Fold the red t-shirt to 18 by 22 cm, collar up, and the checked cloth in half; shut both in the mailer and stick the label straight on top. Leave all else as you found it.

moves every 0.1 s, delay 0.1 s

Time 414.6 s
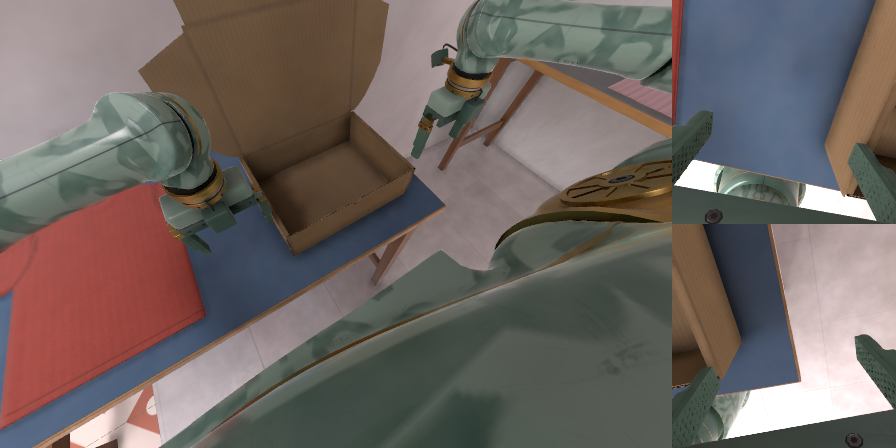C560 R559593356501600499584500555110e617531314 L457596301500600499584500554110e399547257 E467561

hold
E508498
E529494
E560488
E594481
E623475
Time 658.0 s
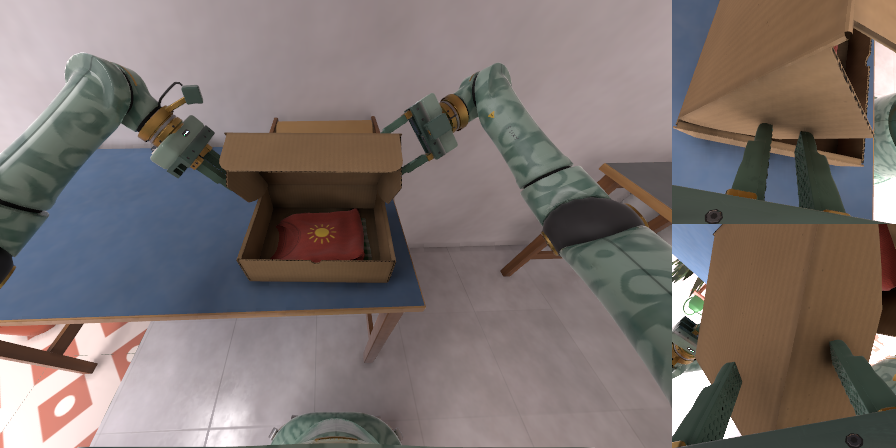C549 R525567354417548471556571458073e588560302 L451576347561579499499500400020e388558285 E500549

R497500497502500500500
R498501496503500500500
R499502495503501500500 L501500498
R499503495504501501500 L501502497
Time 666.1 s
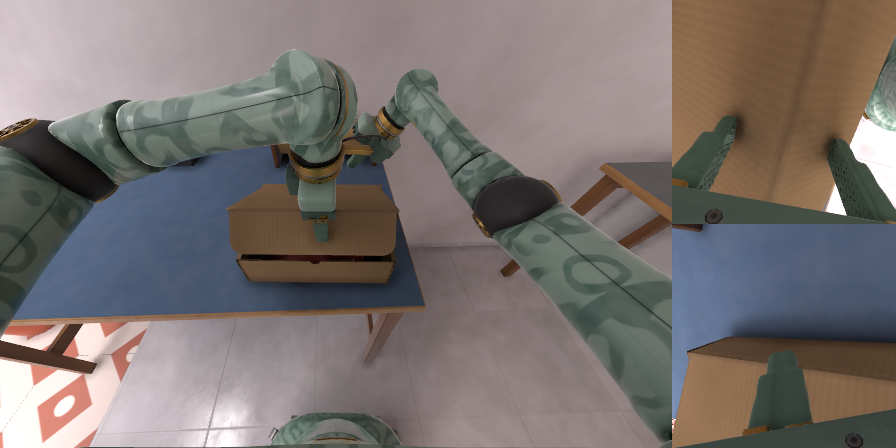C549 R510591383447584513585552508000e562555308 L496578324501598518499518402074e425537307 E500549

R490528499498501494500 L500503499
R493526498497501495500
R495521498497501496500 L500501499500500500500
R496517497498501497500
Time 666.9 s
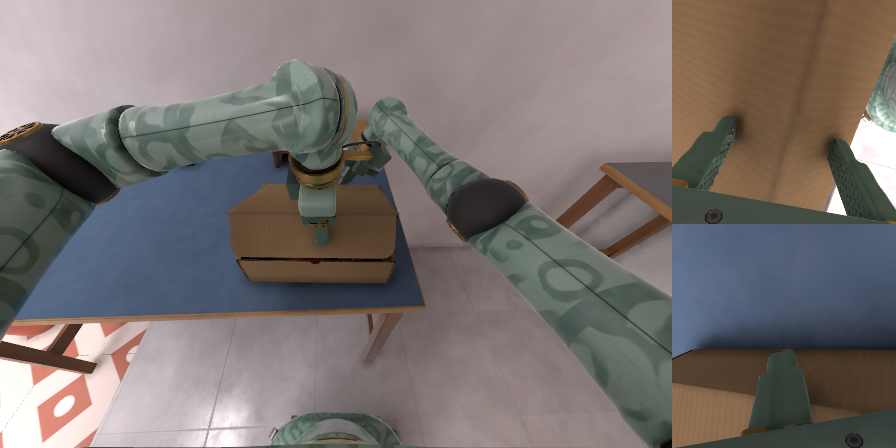C549 R505606381456589510590544504000e552556307 L496579324500598519499519402075e425538307 E500549

hold
hold
L500500500501500500500
L500500500502500500496
L500501500502500500500
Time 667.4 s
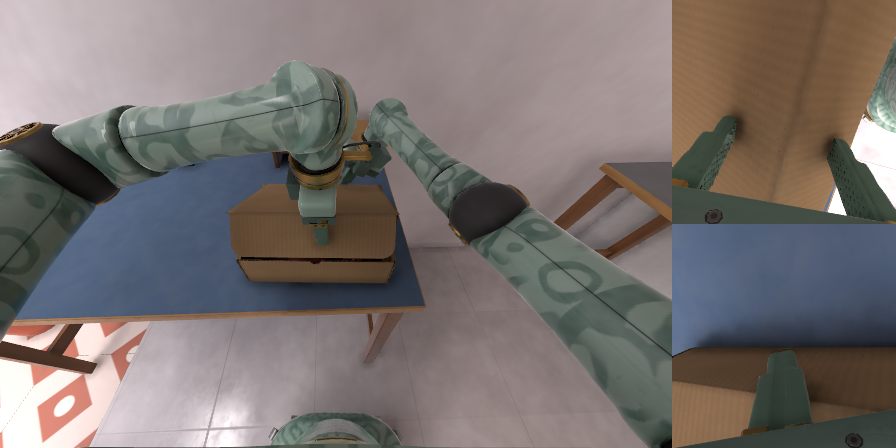C549 R505606380456589510590544504000e554557307 L497579324500598520499520402074e425538307 E500549

L500501500503500500495
L500502501505500500500
L500503501506500500496
L500503501507500500500
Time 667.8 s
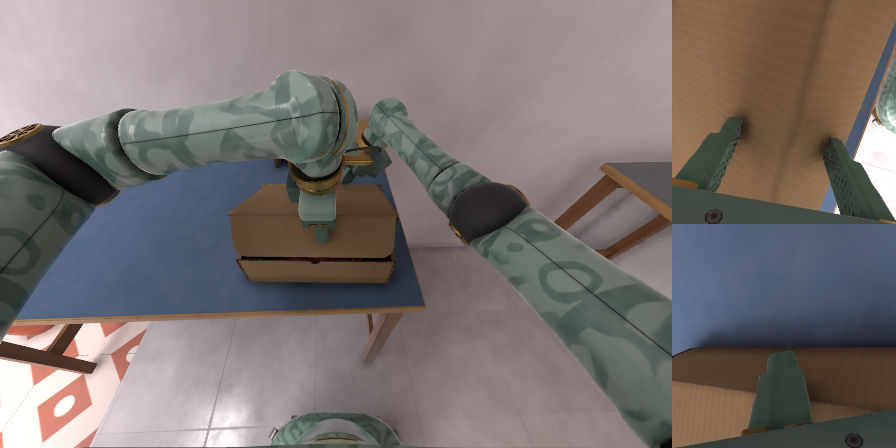C549 R505606380456589510590544504000e554557307 L497580324500597525499525403065e424539307 E500549

L500503501507500499495
L500503502507500499500
L500503502507500500496e500507499
L500502502507500500500
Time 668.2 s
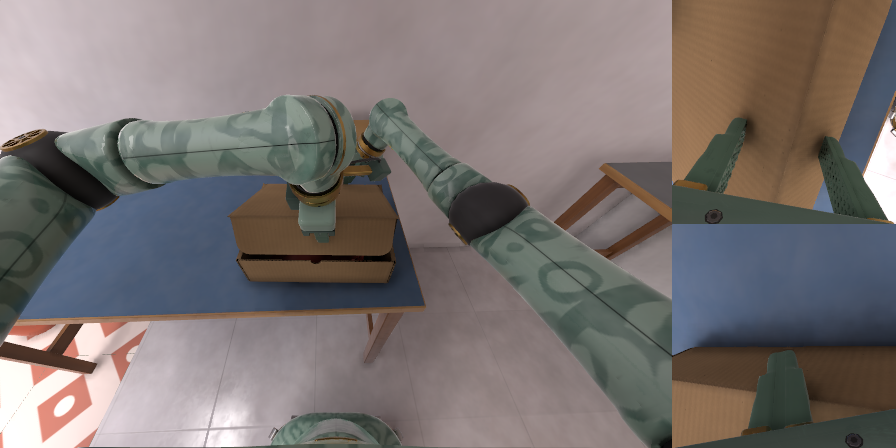C549 R505606381456589510590544504000e554557307 L497581325501594535499535406057e424540307 E500549

R500499500 L500502502507500500497
L500503502506500500500
L500502502504500500497
L500501501503500500500
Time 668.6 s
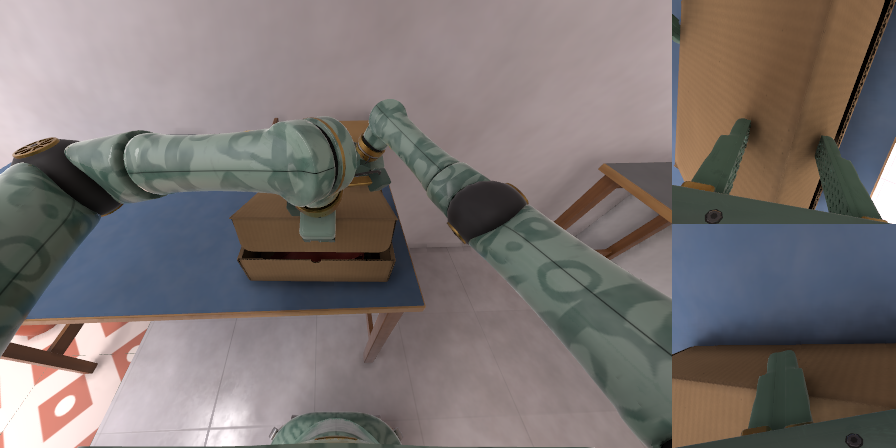C549 R505606381456589510590544504000e553557307 L497583326501590543499543410052e424542307 E500549

hold
L500501500501500500500
hold
hold
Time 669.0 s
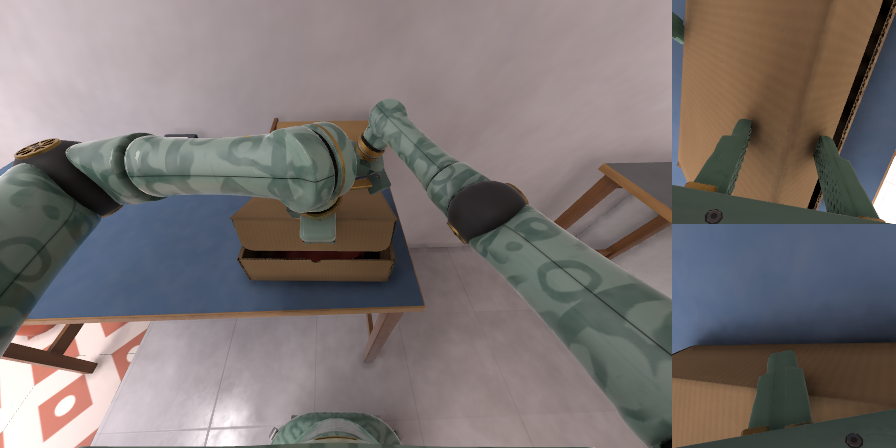C549 R505606381456589510590544504000e553557307 L497583326501589545499545411051e424543307 E500549

hold
L500501500502500500500
L500502500504500500500
L500503500506500500500
L500504499506500500500
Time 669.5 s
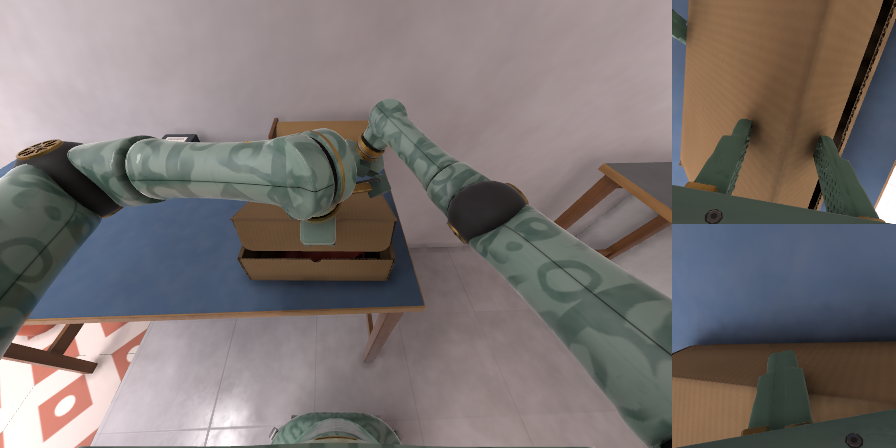C549 R505606381456589510590544504000e553557307 L497583326501588548499548412051e424543307 E500549

L500505499506500500500
L500505499505500500500
L500505499504500500500
L500505499503500500500
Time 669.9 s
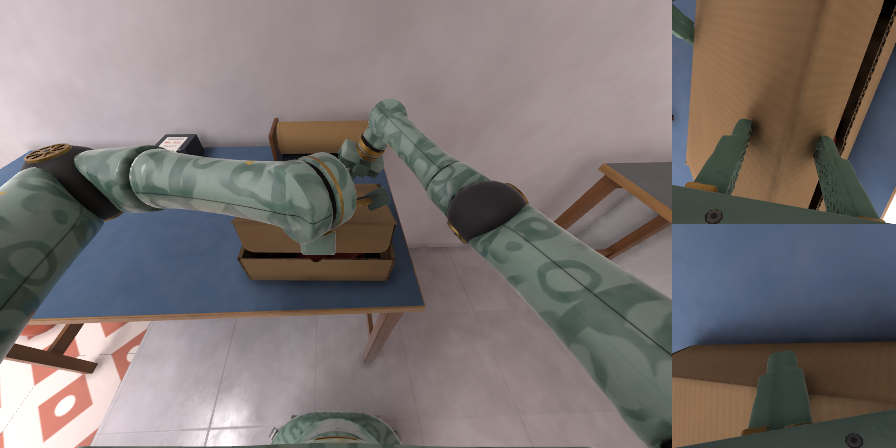C549 R505606381456589510590544504000e553557307 L497585325501584555499555416051e424544307 E500549

L500506499503500500500
L500506499503500500500
L500506499503500500500
L500505499503500500500
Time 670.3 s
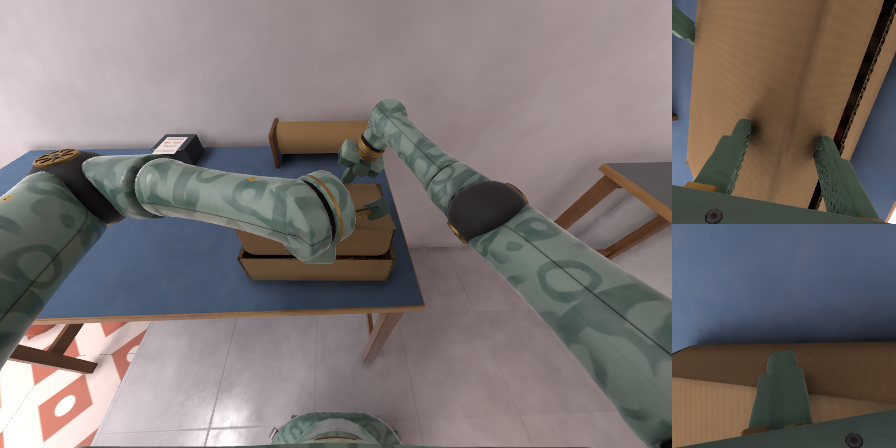C549 R505606381456589510590544504000e553557307 L497588325501581558499558419051e424546307 E500549

L500505499
L500506498502500500500
L500506498
L500506498501500500500
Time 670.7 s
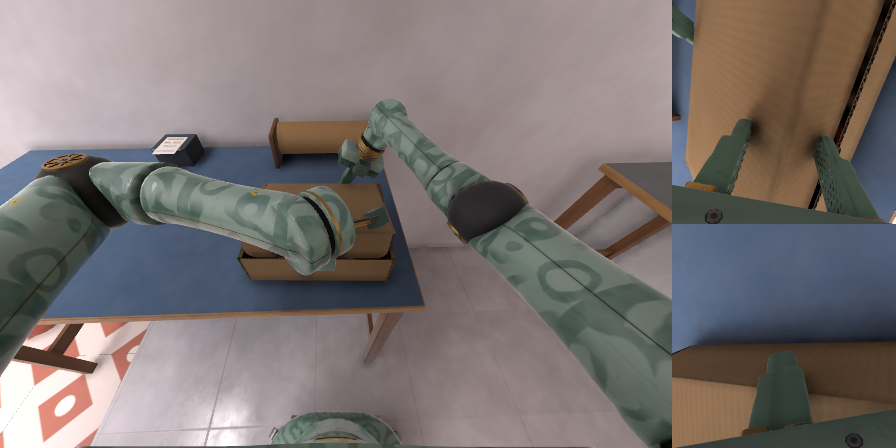C549 R505606381456589510590544504000e553557307 L497590324501579561499561421052e425547307 E500549

L500506498
L500506498
L500505499
hold
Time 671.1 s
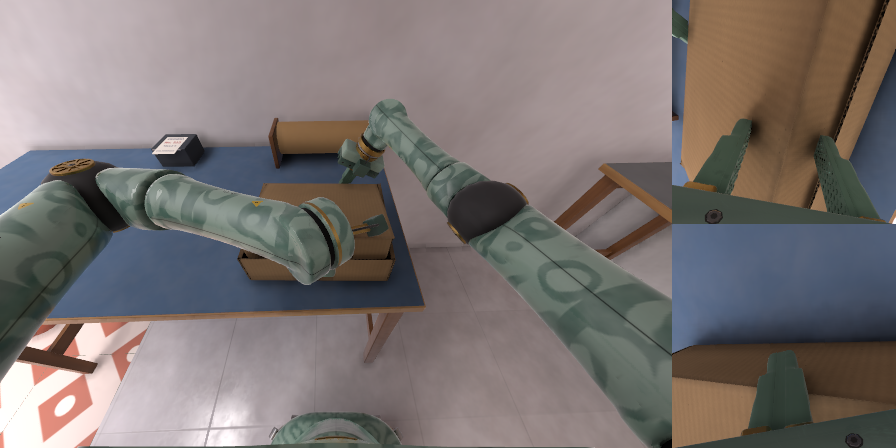C549 R505606381456589510590544504000e553557307 L496592324501579561499561421052e425549307 E500549

hold
L500500500499500500503
L500500499495500500500e498503500
L500500498489500500508e497502500
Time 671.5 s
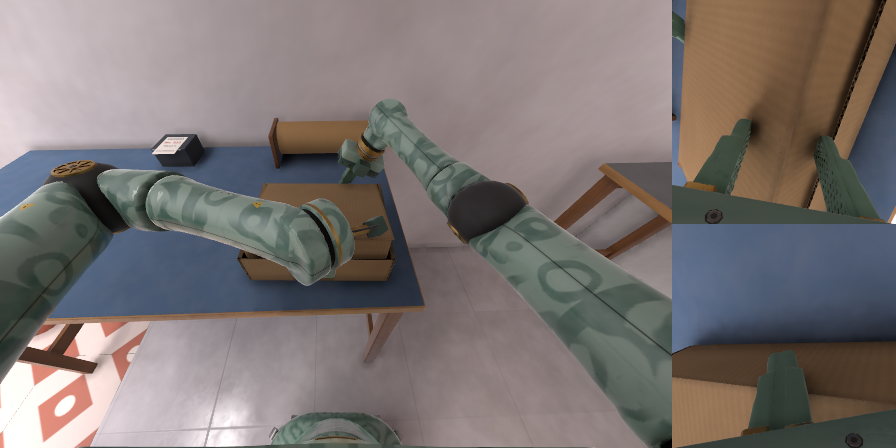C549 R505606381456589510590544504000e553557307 L496593324501580560499560420055e425550307 E500549

L500500496486500500500
L500499494485500500503
L500501494486500500500
L500504495488500500500
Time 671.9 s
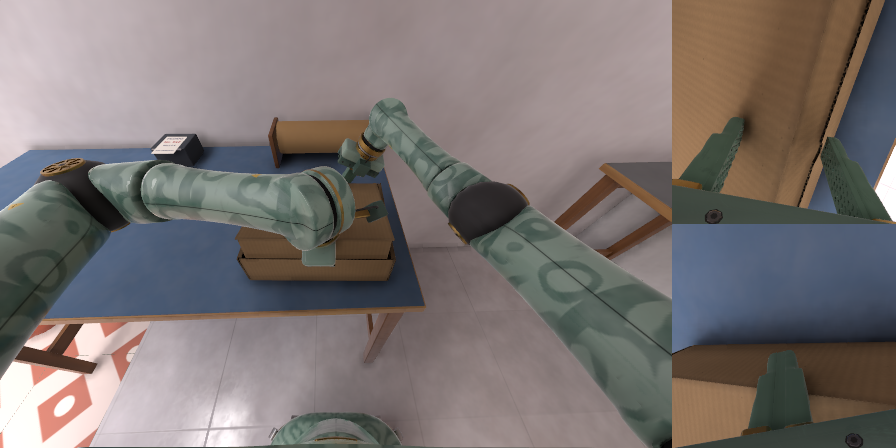C549 R505606381456589510590544504000e554557307 L496592322501590544500544410063e424549307 E500549

L500505496491500500500
L500506496493500500500
L500506497495500500500
L500506498497500500500
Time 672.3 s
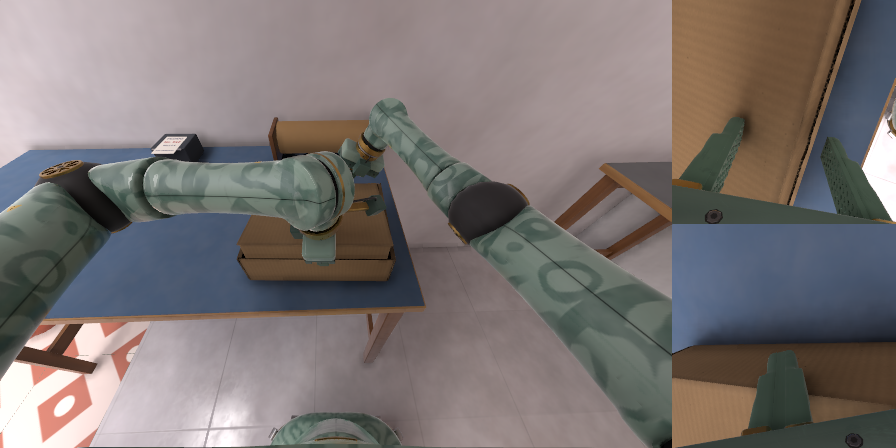C549 R505606381456589510590544504000e554557307 L496594320501595532500532405063e423549306 E500549

L500506498498500500500
L500506498
L500506498
L500506498
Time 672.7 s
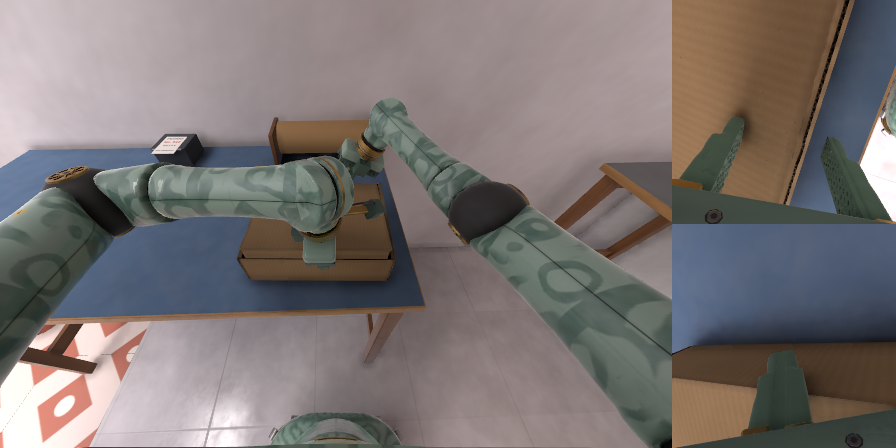C549 R505606381456589510590544504000e554557307 L496597320501595530499530405063e423551306 E500549

L500506499
L500506499499500500500
L500506499
L500506499
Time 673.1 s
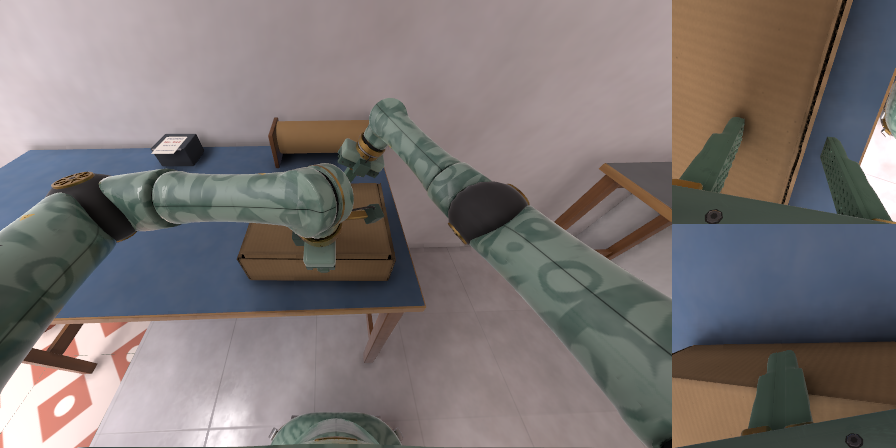C549 R505606381456589510590544504000e554557307 L496599320501596529499529404063e423553306 E500549

L500506499e500509498
L500505499
L500505499
L500504499
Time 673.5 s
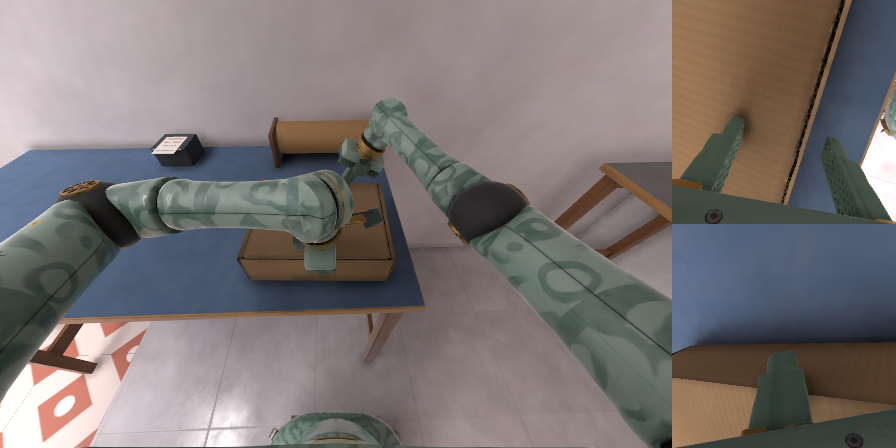C549 R505606381456589510590544504000e553557307 L496602320501596529499529404063e423556305 E500549

L500504500
L500503500
L500503499
L500503499
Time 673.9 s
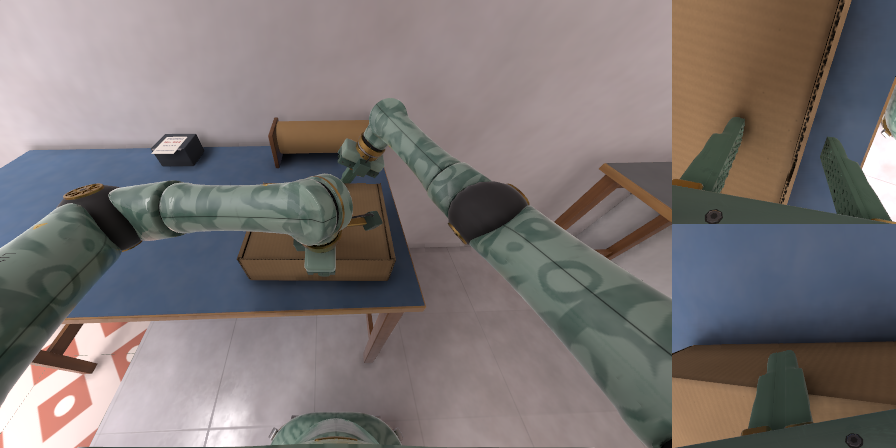C549 R505606381456589510590544504000e553557307 L496603320501596529499529404063e423557305 E500549

hold
L500501500
hold
hold
R501496500 L500497499
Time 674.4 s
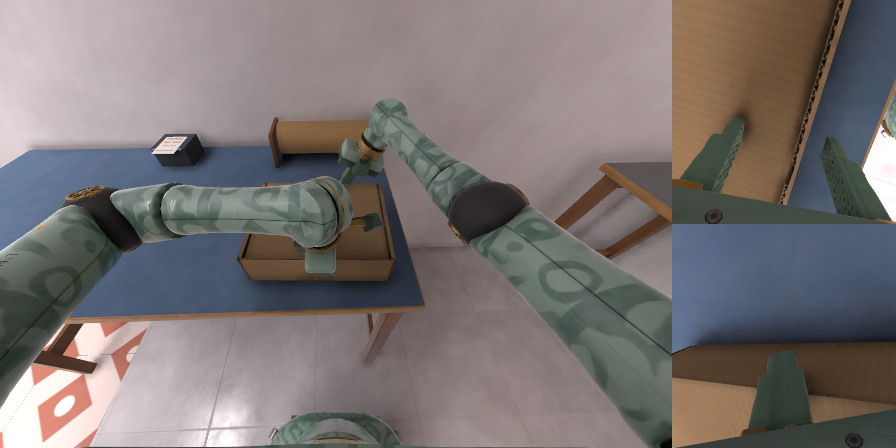C549 R505606381456589510590544504000e553557307 L496604320501596529499529404063e423558305 E500549

R502492500 L499495499
R504487501 L499491499
R504484501 L498489499
R504482501 L498488500
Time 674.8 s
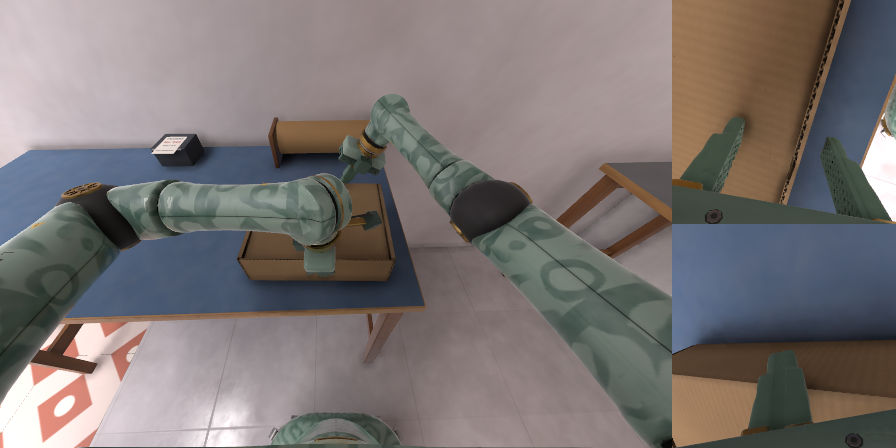C549 R506603381456589510590544504000e554556307 L496602319501596529499529404063e423556305 E500549

R504484500 L498488500
R504486500 L499490499
R503490500 L500492499
R501494500
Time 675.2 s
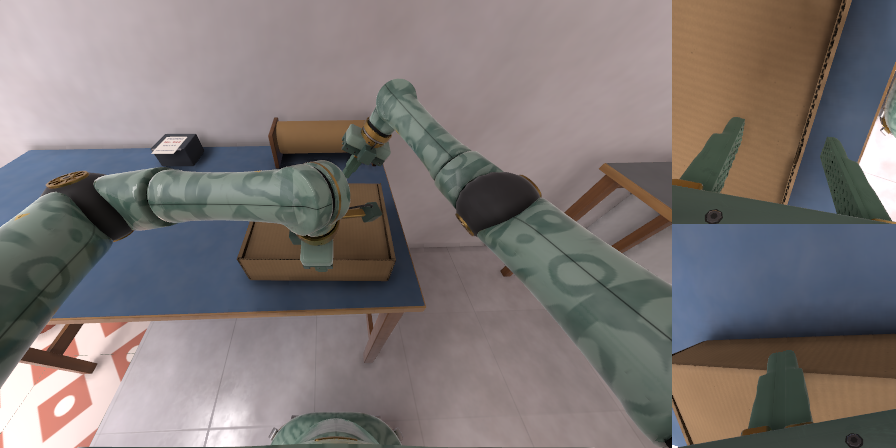C549 R508597382456589510590544504000e556553308 L495598319501596529499529404063e422552306 E500549

L500498500
hold
hold
R502496496500500499500 L493495502502500500497
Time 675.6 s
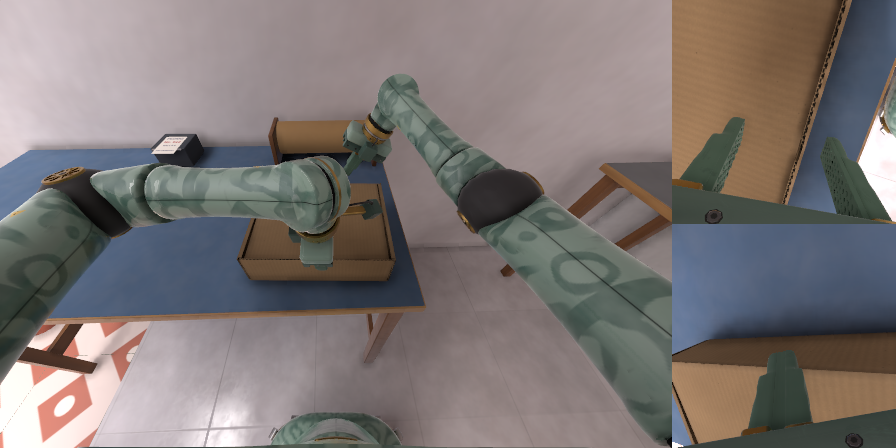C549 R508595382456589510590544504000e556553308 L496597320501596529499529404063e422551306 E500549

R503491492499500497510 L486490505505500500495
R505488489499500496507 L479484508508500500500
R506485487499500495500 L473481511510500500495e474494492
R507484485499500494504 L468480513511500500500e468497488
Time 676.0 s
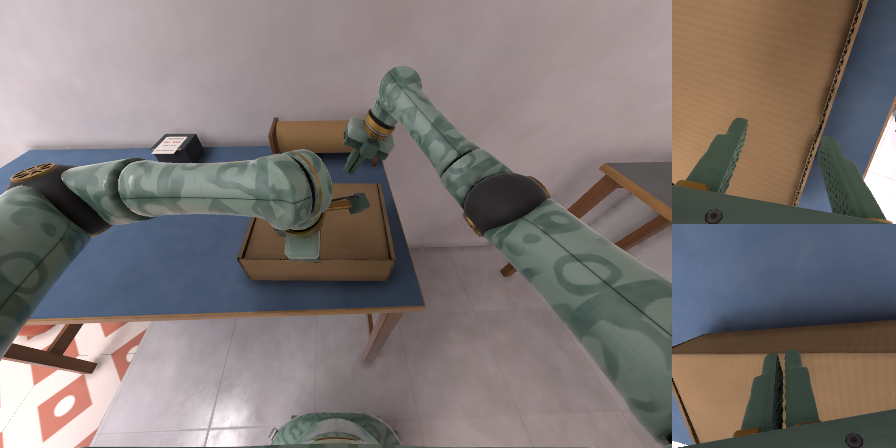C549 R510592379460591509592540504004e558554308 L489592322501593537500537407053e417549305 E500549

R507483484498500494507 L465481515512500500496e466500485
R507485484498500494500 L463485516512500500500
R507487484498500494500 L463490517512500500500
R506489486498500495500 L463495517512500500500
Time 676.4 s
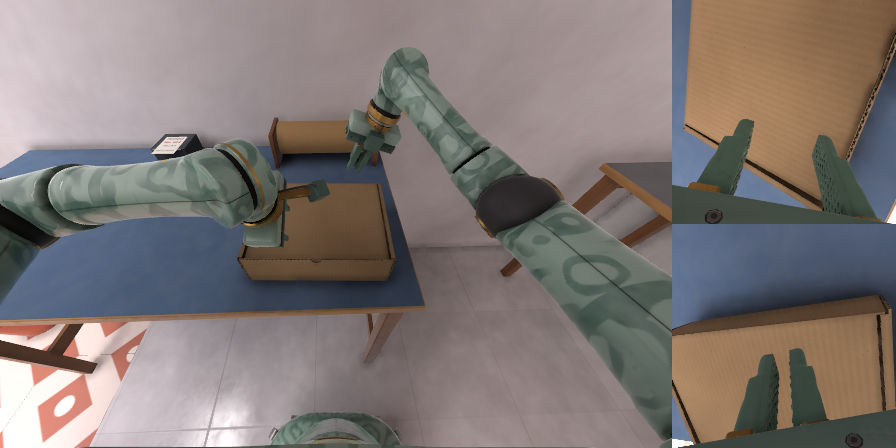C549 R512586373468594508595532503011e563555308 L474585329502585552499552415049e403549298 E500549

R505490486498500495504 L462498517513500501495
R505491487499500495500 L461499518513500500500
R506491488499500496503 L461499519513500500500
R505492488498500496500 L461499519512500500500
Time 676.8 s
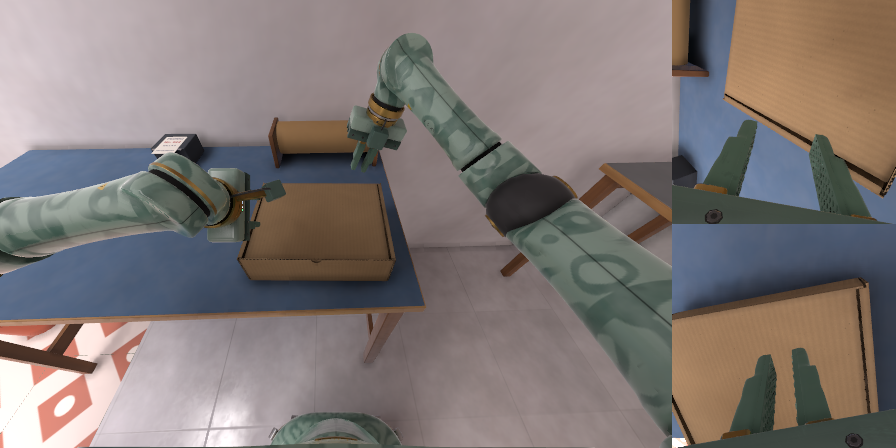C549 R515582367475597507597525502018e567554308 L458584337502575566499566425044e389555286 E500549

R505493488498500496500 L462499519512500500495
R505493489499500496500 L462500520512500500500
R505493489499500496505 L462501520513501500500
R505494489499500496500 L462501520512501499500
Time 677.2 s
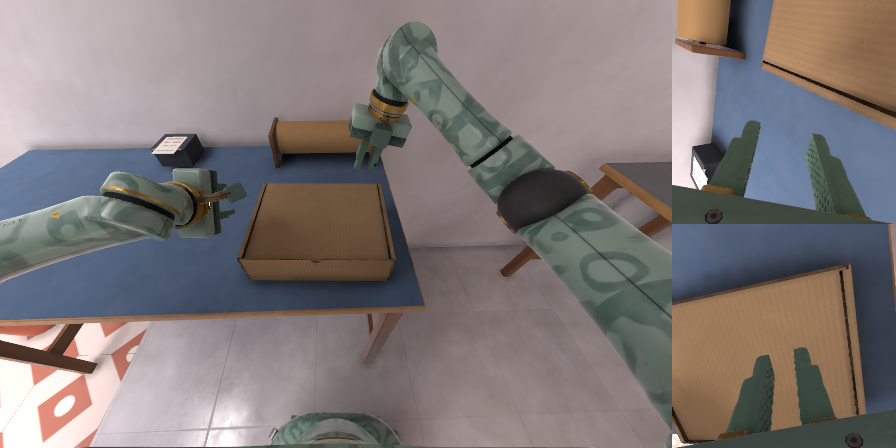C549 R517579363480598505598520501023e570553308 L442585345502563578499578437039e377556272 E500549

R505494489498500496500 L462501521512500499496
R505494489498500496500 L464502521511500499500
R505494489499500496504 L465503521511500500500
R505494489499500496500 L466504522511500499500
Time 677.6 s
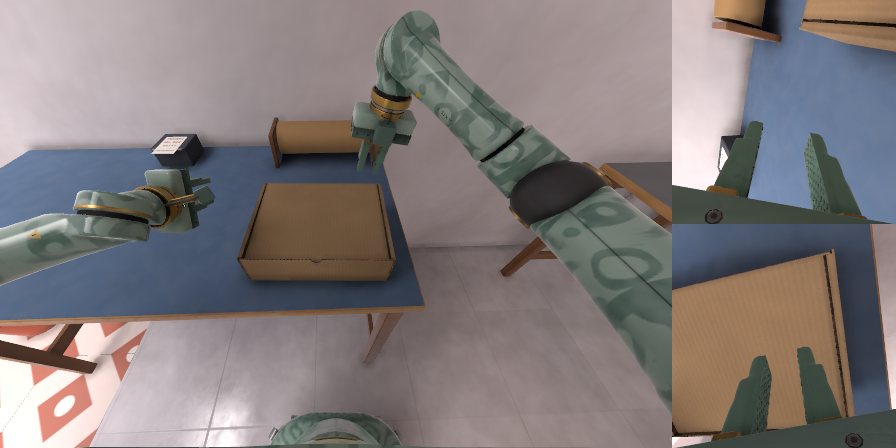C549 R519577359486599504599514501027e573550308 L426586354502549587499587451035e370555259 E500549

R505494489499500496500e504494500 L466506522511500499497
R505494489499500496500 L466510523510500499500
R504495489498500496504 L467512523510500499500
R504495489498500496500 L468514524510500499500
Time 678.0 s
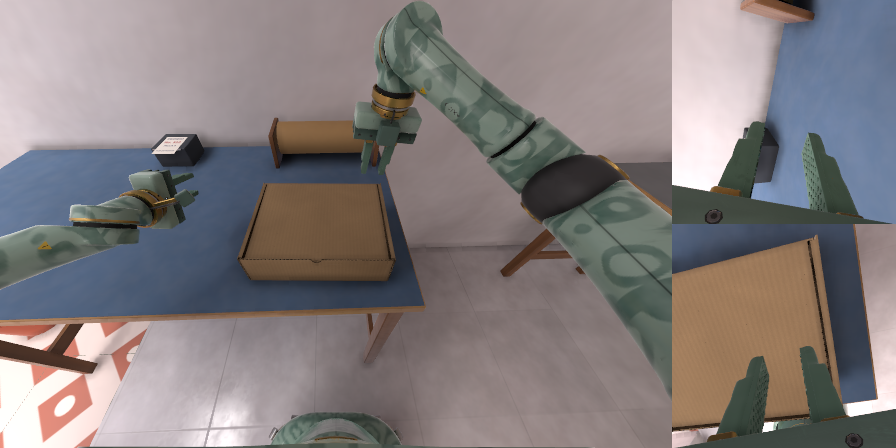C549 R521574354491600503600509501031e576547308 L411589363503536593498593464032e368555254 E500549

R505495490499500496500 L469515524510500499500
R505495490499500496500e507485500 L471515522509500499500
R504496491499500496503e507486499 L475514520508500499500
R503497492499500497500 L480512516506499499500
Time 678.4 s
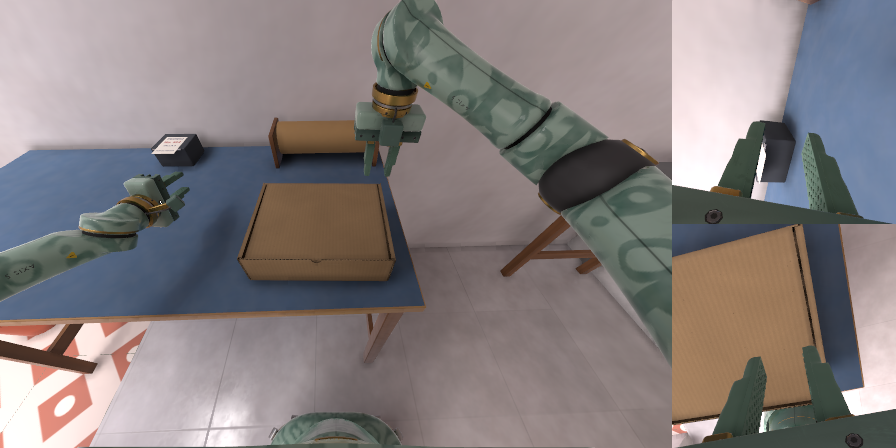C549 R523573350497600501600503500034e578542308 L399595372503523597498597477032e370560254 E500549

R502498494 L485509512504499499500
L492505507
L498502502501500499500
hold
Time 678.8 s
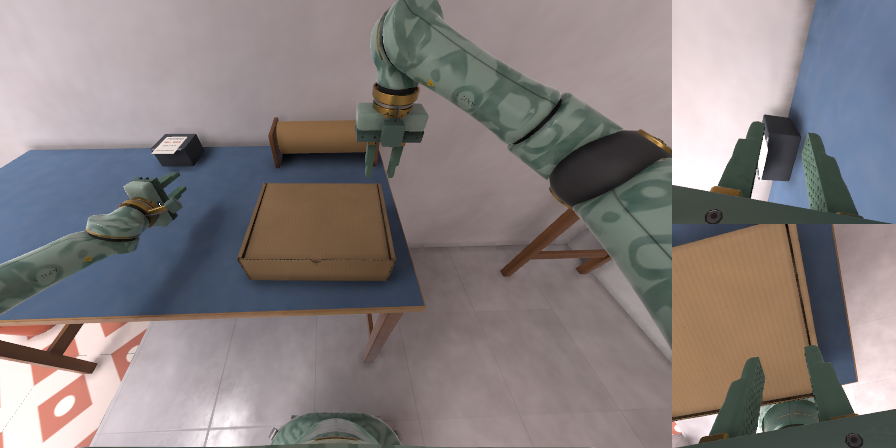C549 R524572349499600500600501500034e580540308 L394599377503518598499598482032e373567255 E500549

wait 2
R501499499
hold
L501499500
hold
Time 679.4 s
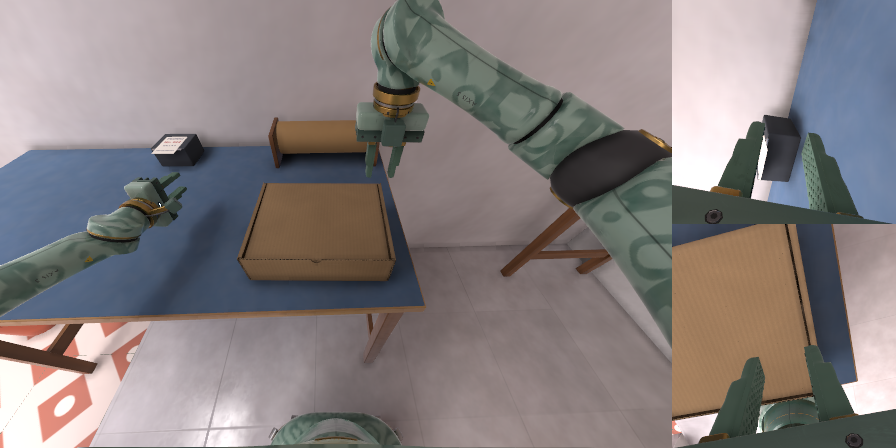C549 R524572348499600500600501500034e580540308 L394599377503518598499598482032e373567255 E500549

hold
hold
B501501500
B503502500
B506505501
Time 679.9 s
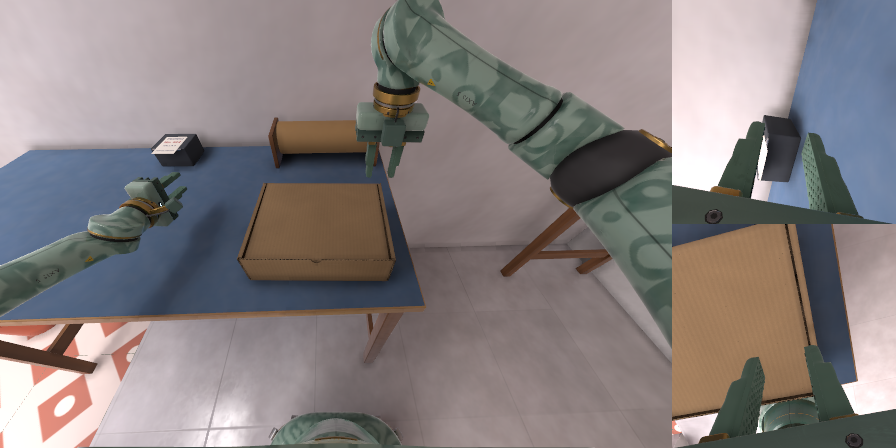C549 R524572348499600500600501500034e580540308 L394599377503518598499598482032e373567256 E500549

B509508502
B512510502
B515512503
B518515503
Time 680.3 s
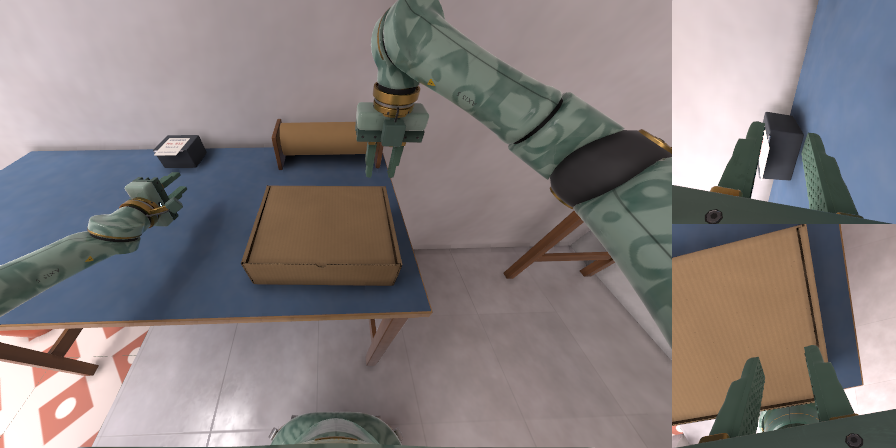C549 R524572348499600500600501500034e580540308 L394599377503518598499598482032e373567256 E500549

B520517503
B522518504
B523519504
B524520504
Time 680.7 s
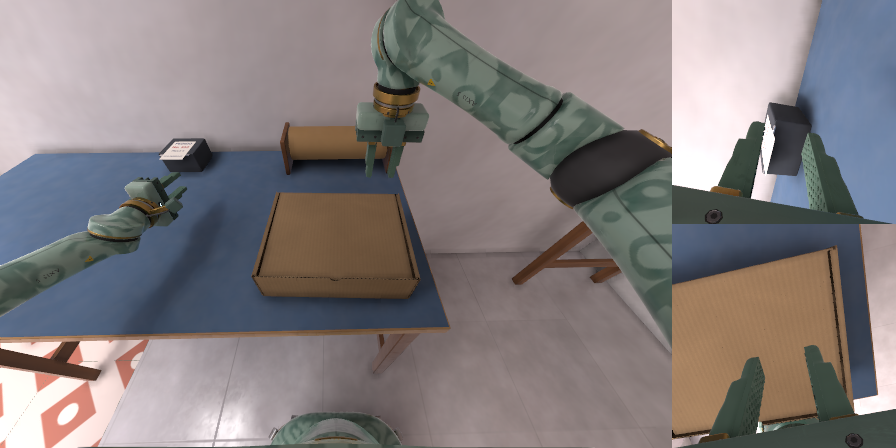C549 R524572348499600500600501500034e580540308 L394599377503518598499598482032e373567256 E500549

B525520504
B525520504
B524520504
B523520504
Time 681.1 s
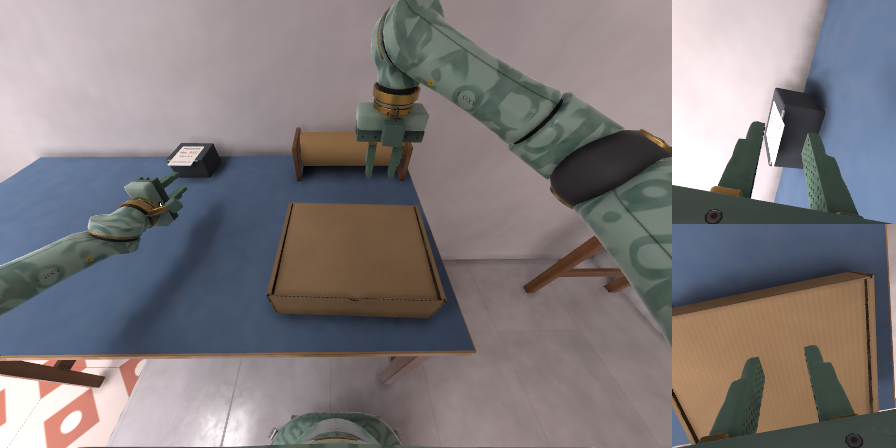C549 R524572348499600500600501500034e580540308 L394599377503518598499598482032e373567256 E500549

R500499499 B522518504
B520516504
B517515503
B515513502
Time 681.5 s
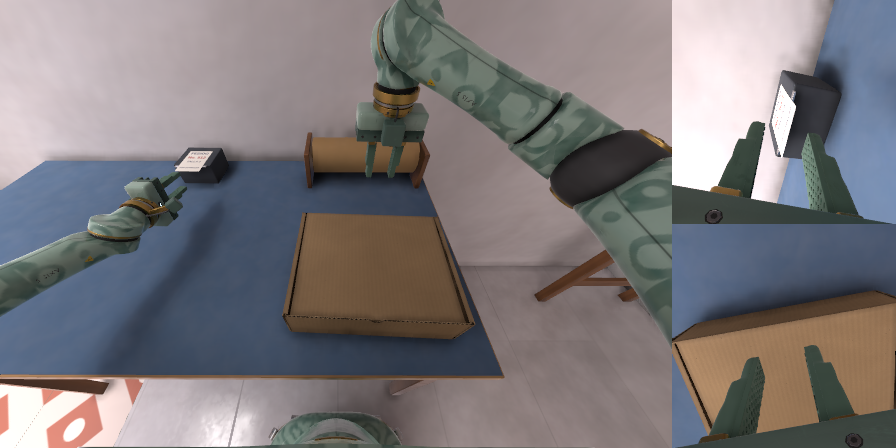C549 R524572348499600500600501500034e580540307 L394599377503518598499598482032e373567255 E500549

B512510502
B509507502
B506505501
hold
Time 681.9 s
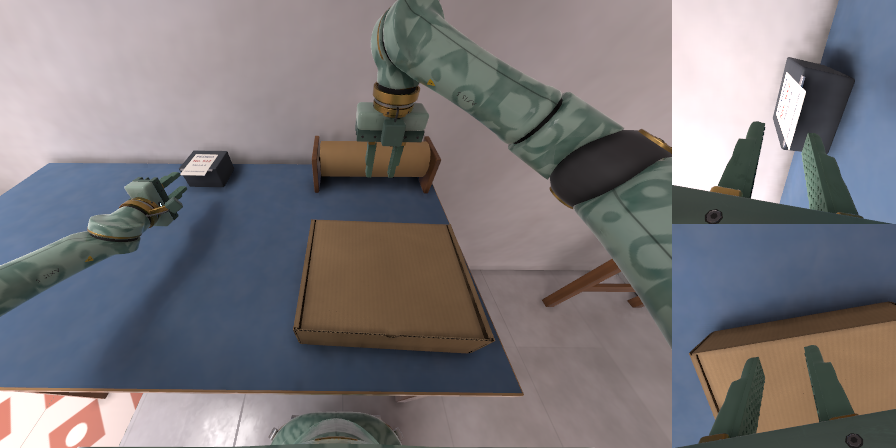C549 R524572348499600500600501500034e580540307 L394599377503518598499598482032e373567255 E500549

R500499499
hold
hold
hold
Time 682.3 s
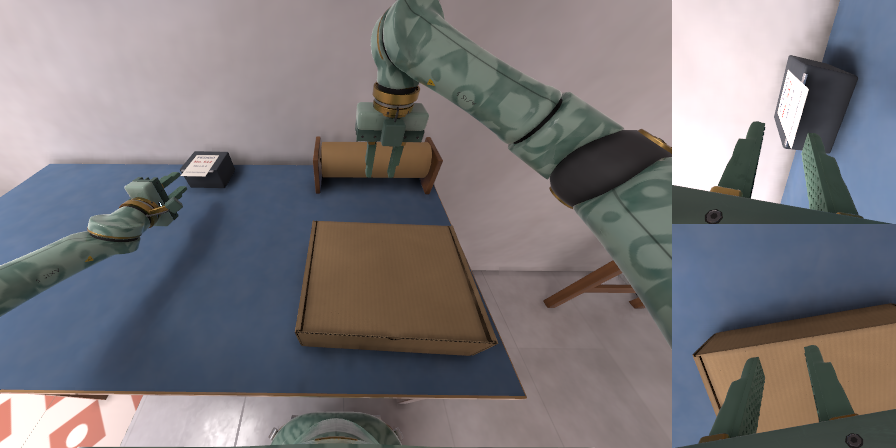C549 R524572349499600500600501500034e580540308 L394599377503518598499598482032e373567256 E500549

L499503503501500500497
L498506507501500500496
L498510511501500500500
L497510515502499500500
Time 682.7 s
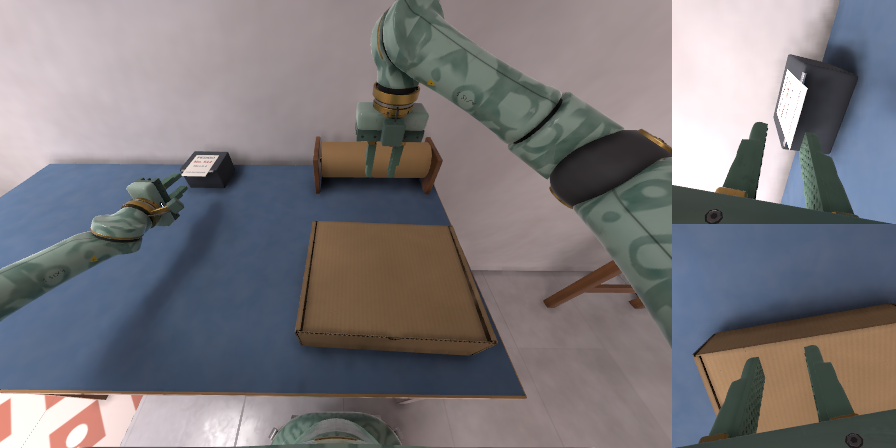C549 R524572349499600500600501500034e580540308 L393600378503517598499598483028e374569257 E500549

L497511518
L497510520502499500495
L498507521
L499505521501500500495
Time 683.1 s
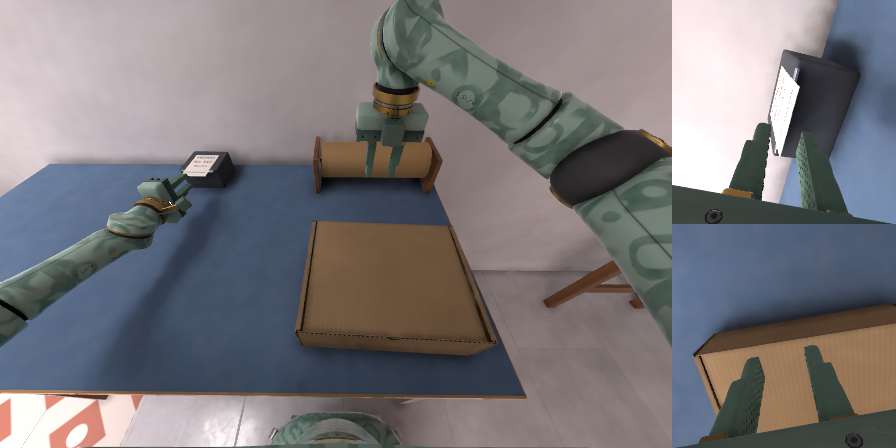C549 R524572349499600500600501500034e580540308 L392605386503515599499599485023e380577262 E500549

L499501521501500500500
L500501519
L500500516501499500500
L500499512
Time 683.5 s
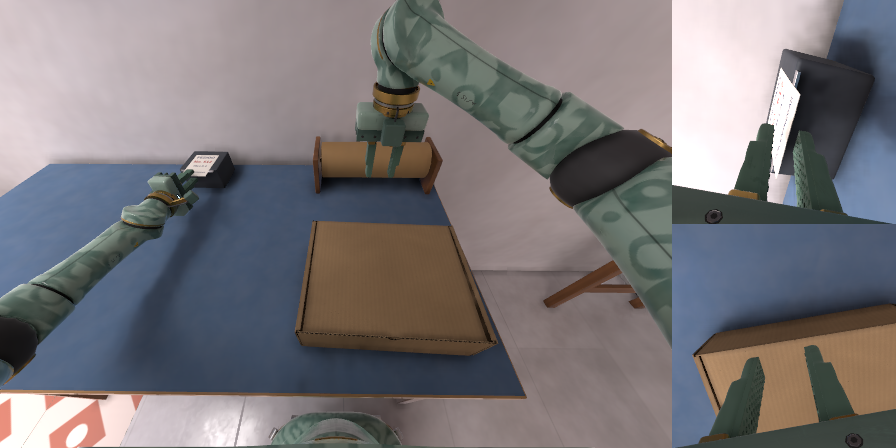C549 R524572349499600500600501500034e580540308 L392607394503514599500599486018e388582269 E500549

L500500506
L500499502500500500497
hold
L500499499
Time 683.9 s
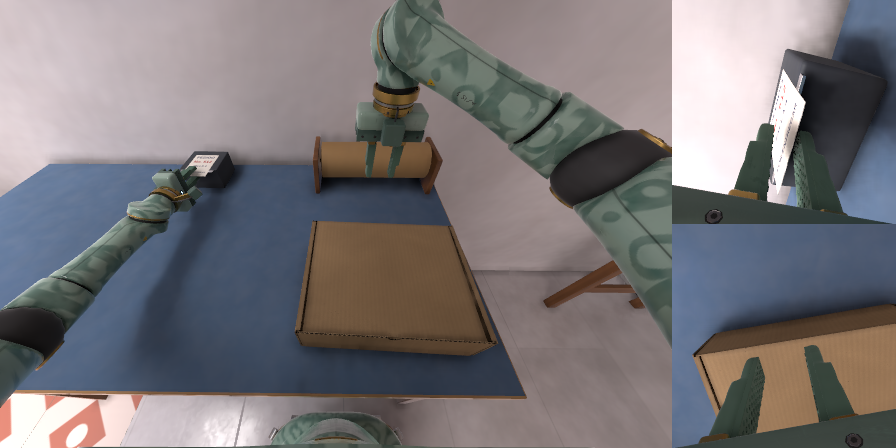C549 R524572349499600500600501500034e580540308 L392607398502514599500599486017e392584272 E500549

hold
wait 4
L499499499
hold
hold
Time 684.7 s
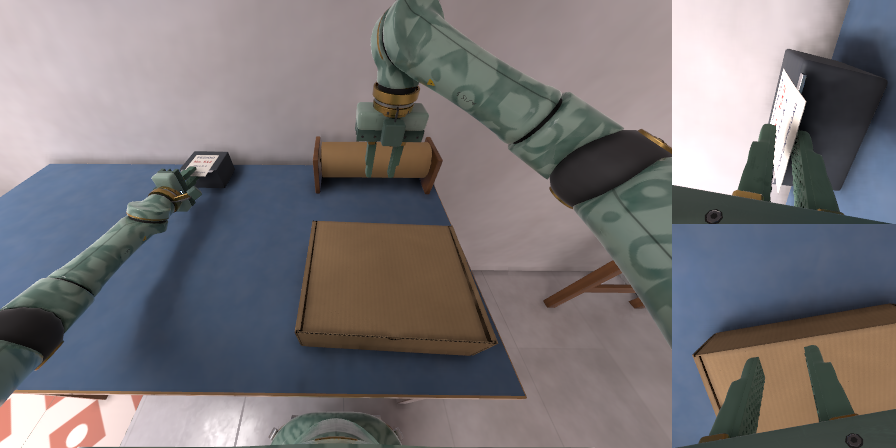C549 R524572349499600500600501500034e580540308 L392607397503514599500599486015e392584272 E500549

L500499500
hold
L500499500500500500485
hold
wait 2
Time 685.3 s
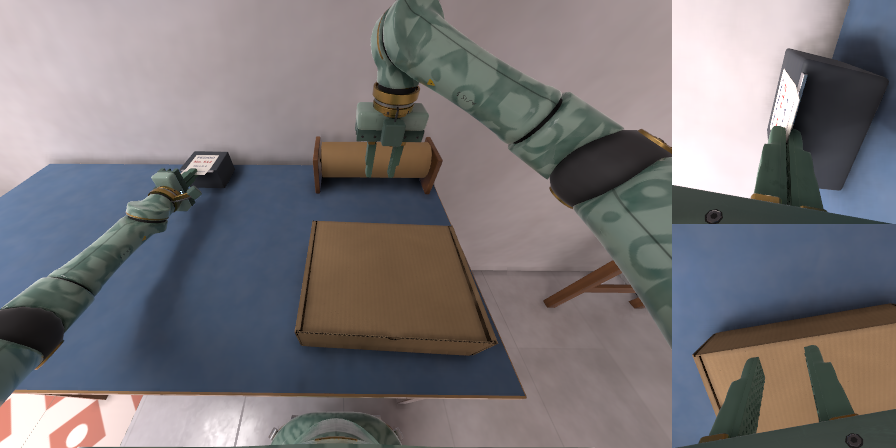C549 R524572349499600500600501500034e580540308 L392607398503514599500599486000e392584272 E500549

hold
hold
L500499499
L500498499
L501496499
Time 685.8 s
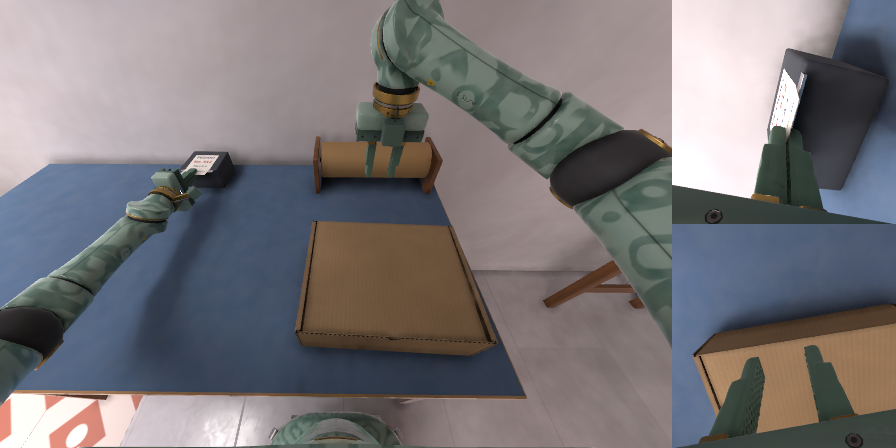C549 R524572349499600500600501500034e580540308 L392607398503514599499599486000e392584272 E500549

L501494499
L501493499499500500500
L501494499
L500494499499500500500
